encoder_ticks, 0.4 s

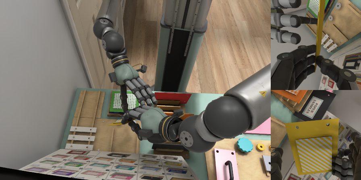R joints -24 15 -3 121 -36 -29 -8, 458 -99 194, 67 53 -51, 13 60 79, 126, tips 0 -76 145, 23 74 147, 0 73 147, -23 74 146. L joints 73 16 -94 66 -51 32 6, 540 -89 240, -27 -70 -66, 63 39 -68, 0, tips 0 8 144, 23 -7 146, 0 -6 147, -23 -6 146. Torso joints 913. Base. Camera 793 0 783, -55 -17 -82, -26 96 -2
1780,2219,2008,3421,1639,1718,1959,126,0,-76,145,23,74,147,0,73,147,-23,74,146,2881,2230,977,2794,1469,2411,2116,0,0,8,144,23,-7,146,0,-6,147,-23,-6,146,913,0,0,2048

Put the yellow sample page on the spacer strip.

1782,2216,2005,3418,1643,1716,1956,126,0,-76,144,23,74,147,0,74,146,-23,74,146,2881,2230,977,2795,1469,2411,2116,0,0,-6,137,23,1,143,0,3,143,-23,4,142,913,0,0,2048
